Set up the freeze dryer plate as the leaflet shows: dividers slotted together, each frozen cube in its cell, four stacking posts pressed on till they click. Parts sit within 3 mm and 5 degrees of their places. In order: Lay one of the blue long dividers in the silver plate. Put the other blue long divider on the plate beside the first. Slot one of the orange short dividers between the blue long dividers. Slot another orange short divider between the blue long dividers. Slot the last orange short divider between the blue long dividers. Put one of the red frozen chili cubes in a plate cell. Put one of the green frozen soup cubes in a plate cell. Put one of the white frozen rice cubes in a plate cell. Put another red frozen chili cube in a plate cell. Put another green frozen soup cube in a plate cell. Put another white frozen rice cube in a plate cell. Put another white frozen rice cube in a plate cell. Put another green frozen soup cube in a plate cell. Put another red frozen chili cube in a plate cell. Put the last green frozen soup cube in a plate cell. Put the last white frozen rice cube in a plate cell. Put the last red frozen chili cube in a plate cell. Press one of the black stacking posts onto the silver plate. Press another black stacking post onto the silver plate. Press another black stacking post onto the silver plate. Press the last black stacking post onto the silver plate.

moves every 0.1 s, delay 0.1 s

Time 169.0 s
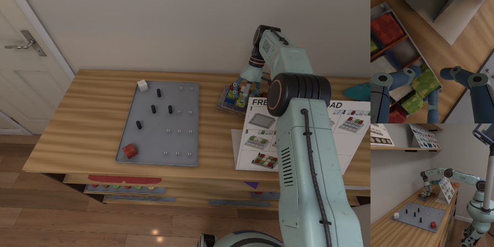C556 R564653382484592465402480491040t500471647i521512645m474517647e563579319

R500517500
R500516500
R500514501501500500500
R500509501
hold
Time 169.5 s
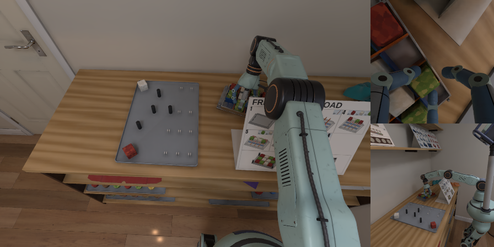C556 R564662382485593466402481492042t500471647i522513646m473516647e563584319

Rm504495499
Rt500504499
Ri499500499m505495498
hold
Rt500503499m503496499
Rt500501500i501500501m501499500
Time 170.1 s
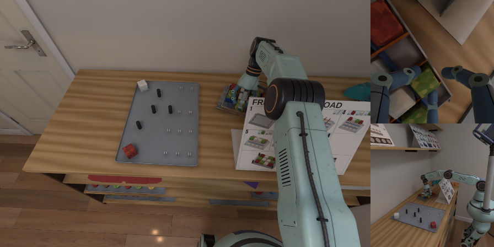C556 R564663382485593466402481492041t500470647i522513645m473516647e563583319

R500499499t500499500i502501501m499500500
R500496499t500497500i504502501m497502500
R500492500t500495500i505503500m495502500
R500484500t500495499i507504500
R497476500t500497499m499500499
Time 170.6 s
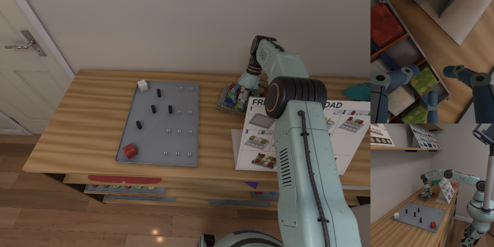C556 R564660382485593466402481492050t500466647i526515646m470518647e563582319

R484474504503501501500m500499500
R470478510508502502500m501499500
R458487513511502502500t500501500
R452496515512502503500
R449500517513503503500
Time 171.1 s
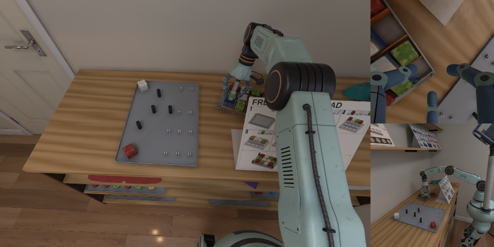C556 R549650387482596478402480492054t500465646i530517646m469518647e557570316

R449501517513503503500
R449501516513503504500
R449501516514504504500
R449501517514504504500
R449500517513503504500
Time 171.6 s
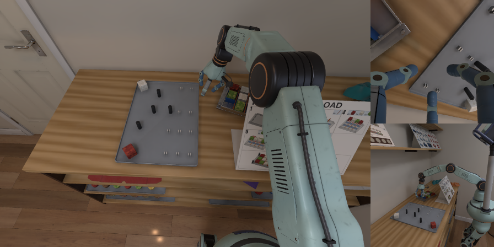C556 R521651396476597503403476493054t500465646i530517646m470518647e545561313

R450501516513503504500
R450502516514503504500
R449502517514503504500
R449502517513503504500
R448502517513503504500
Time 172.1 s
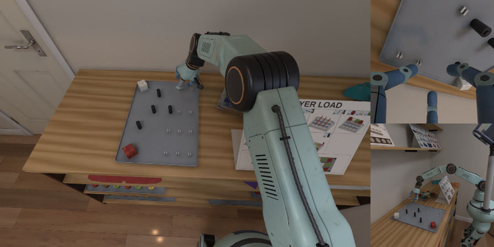C556 R493651406470591528405471491054t500465646i530517646m470518647e533561311

R448501517514503505500
R449502516514503505500
R449502517513503505500
R449502517513503505500
R450502517514503505500
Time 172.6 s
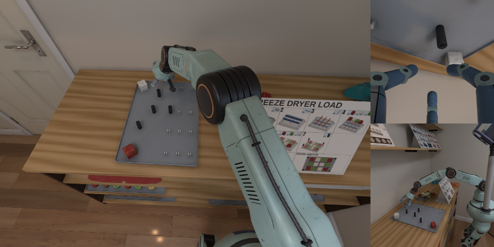C556 R464652416465579550407466489054t500465646i530517646m470518647e520569310

R451503516513502504500
R456506514511502504500
R471511510508502503500
R485515506505501502500
R494511503
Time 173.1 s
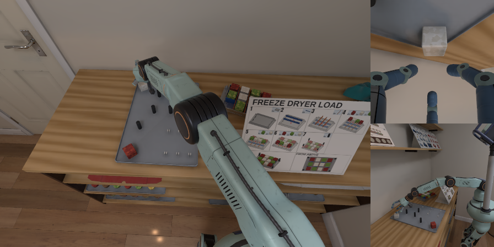C556 R443655423463567565408463486054t500465646i530517646m470518647e508588310

hold
hold
hold
R501507500t500498501i502501501m499501500
R501513499
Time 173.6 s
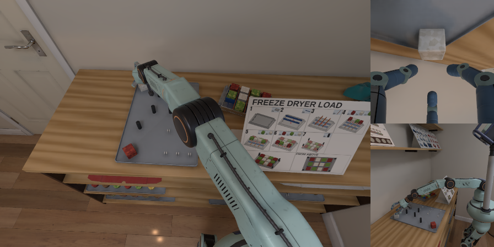C556 R442657424463566566409462486054t500465646i530517646m470518647e507592310

R501515499t500498500i501501500
R501513500
R501508500
hold
hold
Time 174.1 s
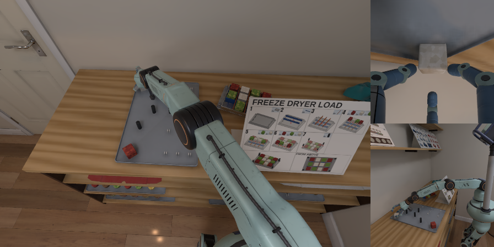C556 R443663423463566566409462486057t500463647i531518646m469518647e507596310

Rt500505500i496498500m505497500
hold
Rt500505500i496497500
Rt500505500i496497500m504498500
Rt500501500i499499500m502499499
Rt500512496i484491494m516490493
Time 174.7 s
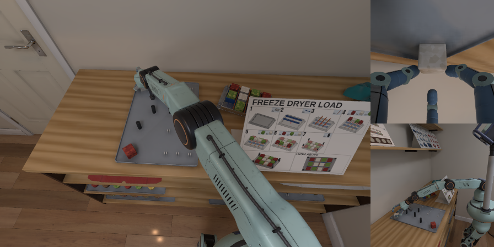C556 R443663423463566566409462486046t500469647i527516647m474515647e507595310

R500498500t500523489i471483484m529483483
R500488500t500527487i468481481m530483481
R500475500t500521491i479480486m515491491
R502462499t500518494i491476493m499501504
R506458497498502501500t500512496i504476498m487507511
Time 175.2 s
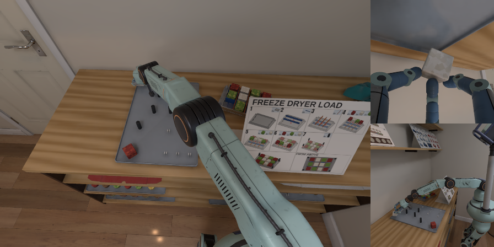C556 R443656423463565566409462486021t500473645i511522642m503498631e507591310

R515468495494507502500t500509498i508480501m485509511
R524485492490511502500t499508498i507485500m487508507
R528496491488512502500t500507498i502490499m490506504
R528499490489513502500t500505498i498494498m492504502
R529500490489514502500t500504498i496496498m494503502
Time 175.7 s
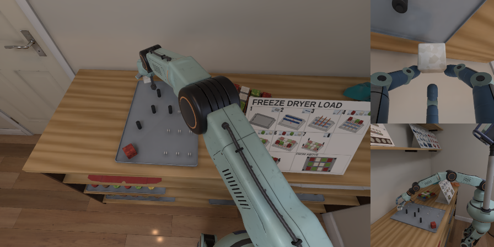C556 R454645420471573561409458507036t500470647i527515647m485509643e511574308

R528499491490514501500t500503499i496497499m495503502
R528499491490514501500t500504499i494496498m498501501
R528499491490514501500t500508498i490493496m504498498
R528500490491515501500t500510497i487491495m508495497
R528500490491515500500i488491495m507496497
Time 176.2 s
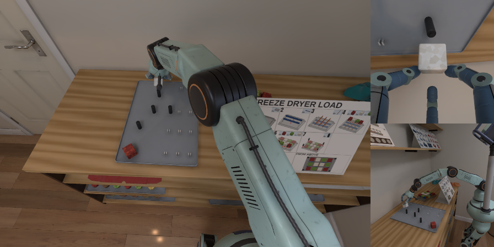C556 R470645414484583553417459538038t500470646i526516647m482510644e516565307

R528500491492515500500t500508497i491490496m503498499
R528500491492515500500t500506498i496491497m498501501
R528500490493516499500t500505499i498492499m495503503
R528499490493516499500t500504499i499493499m494504502
R528500491493516499500t500503499i499495499m495503502
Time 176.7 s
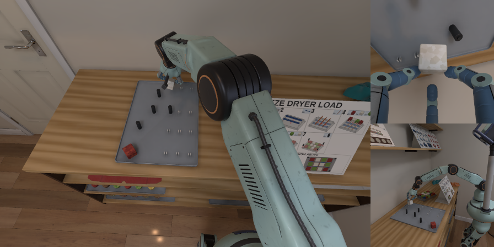C556 R486645408498590544432467566036t500470647i526516647m484509644e520560306

R528500491494516498500t500503499i498496499m496502501
R528499491495516498500
R528499491495516498500t500505499i494494498m501499500
R527500491496516497500t500507498i492493497m504498498
R527500491496517497500t500508498i491493497m505497498
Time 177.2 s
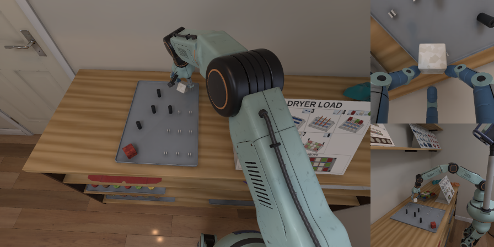C556 R502645403512594533455476586040t500470647i527516647m480511645e523557306

R528500490497517497500t500507498i493493497m503499499
R528500491497517496500t500505499i495494498m499501501
R528500491497516496500t500504499i497494498m497502501
R528501490498516496500t500503499i498495499m496502501
R528500490499516495500t500503499i499496499m496502501
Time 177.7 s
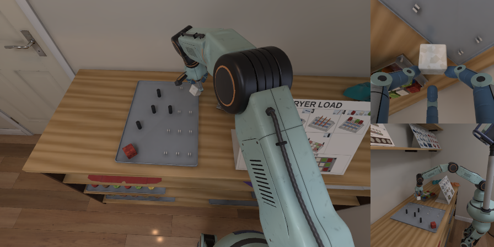C556 R517645398527594521483483597038t500470647i526516647m482511645e527556307

R527499491499517495500t500502499
R527500491499516495500
R528501491500516494500t500505499i495494498m501499500
R528500491501516493500t500508498i491493497m505497498
R528500491501516493500t500510497i489492496m508496497
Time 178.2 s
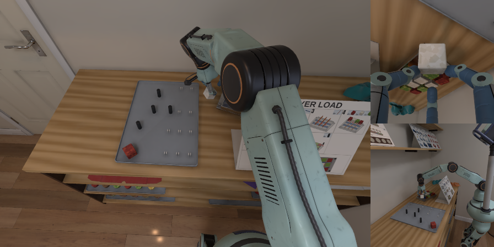C556 R533645392541591510512483598041t500470647i527516647m480512645e530556307

R528500490501516493500t500508497i490492496m505497498
R527501490502515493500t500505498i494492497m501500500
R527501491502515493500t500504499i497493498m496502502
R527500491502515492500t500503499i499494499m495503502
R528500491503515492500t500503499i499495499
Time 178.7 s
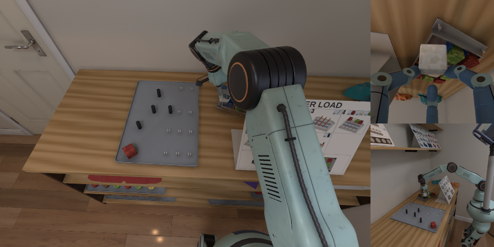C556 R549645387554584499537477590037t500470647i525516646m483510644e534557309

R529501490504514492500t500502499i499496499m496502501
R528501491504514491500t500503499i497496499m498501501
R527500491504514490500t500506498i493494497m502499499
R528500491504513490500t500509497i489492496m507496497
R528500490505513490500t500510497i488491496m508495497
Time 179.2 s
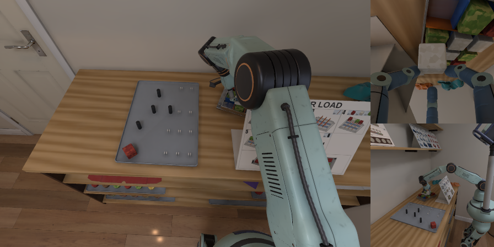C556 R565645381566574489555463575040t500470646i526516646m480511645e538559311

R526501491505512491500t500510497
R523503492505510492500t500509497i492490496m502499499
R516509495503507493500t500506498i495491497m498501501
R509513497502504496500t500505499i498492498m495503502
R504510499501502498500t500504499i499493499m494504502
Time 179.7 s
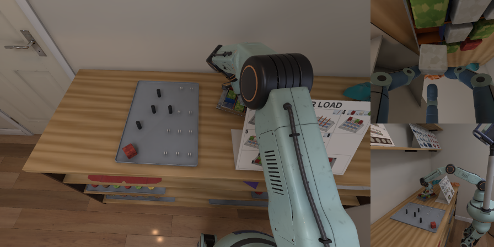C556 R577647377574565481561449561034t500471646i524517646m486508643e541563313

Rt500503499i499495499m495503502
Rt500503499i498496499m496502501
Rt500504499i496495499m499501501
Rt500507498i492493497m503498499
Rt500508497i490492496m505497498
R500501500t500508498i491493496
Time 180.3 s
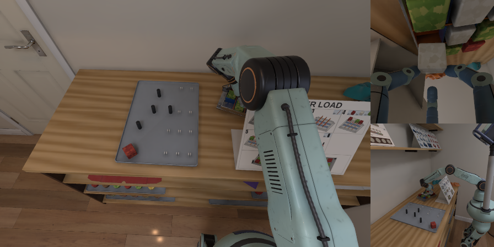C556 R578649377574564481561448560040t500470647i527515647m481511645e541565314

R499508499t500506498i493493497m501499499
R497516499501501500500t500505499i495493498m499501501
R498518500i496493499m497502502
R499517500t500504499i497494499
R500516500t500504499i498495499m497502501
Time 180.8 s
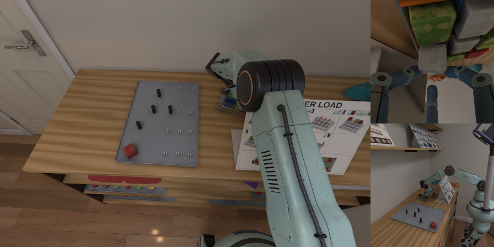C556 R577655376574565481561447559037t500470647i526516647m483510644e541568315

R500515500t500503499i498496499m497502501
R500508500m497502501
Rt500502499i498497499
Ri497497499
Rt500504499i495496498m501499499
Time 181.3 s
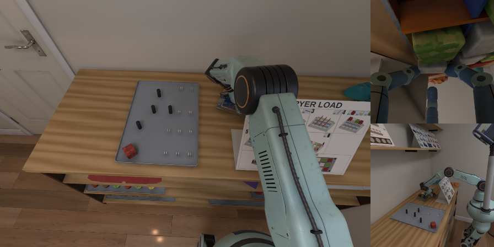C556 R577660376574565481561447559041t500470647i527516647m479512646e541572316

Rt500507498i491494497m504497498
Rt500508498i489493496m506496497
Rt500506498i492494497m504498498
Rt500502500i499497500m499501501
Rt500498500i503500500m495503502
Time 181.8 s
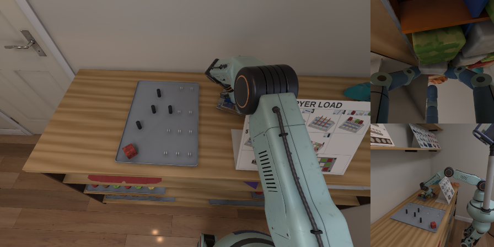C556 R577660376574565481561447559036t500470646i524517646m484509644e541572316

Rt500496500i505501500m493504502
Rt500495500i506502500m493504501
Rt500496500
Rt500498500
Ri501500500
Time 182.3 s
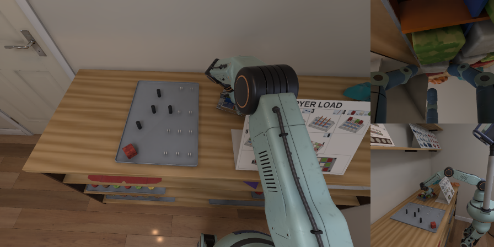C556 R577660376574565481561447559050t500465647i531519647m476514646e541571316

hold
R500498500
R500494500
R499484499i499499500m497502500
R496477498500499501500m496503501
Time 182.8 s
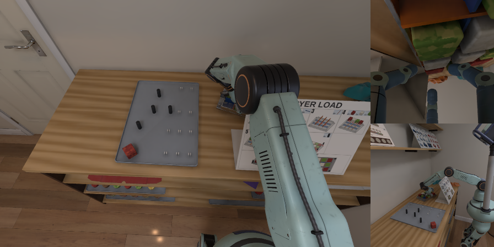C556 R577658376574565481561447559051t500465647i532519647m475514646e541571316

R481478493499496503500m496503501
R466484487497494505500i499499500m497502501
R455491483496492507500
R451498482495490508500
R450500482495490508500m499500500
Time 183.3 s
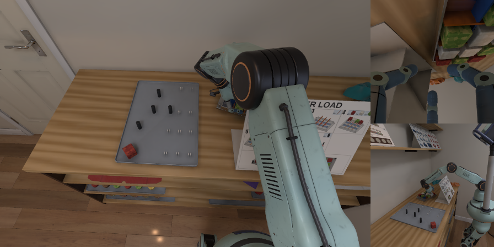C556 R561650370570570486559455567054t500465647i531518647m471517647e535558310

R450501481496490508500
R450501481496490508500
R450501482496490507500
R450501482496489507500
R450501481497489507500
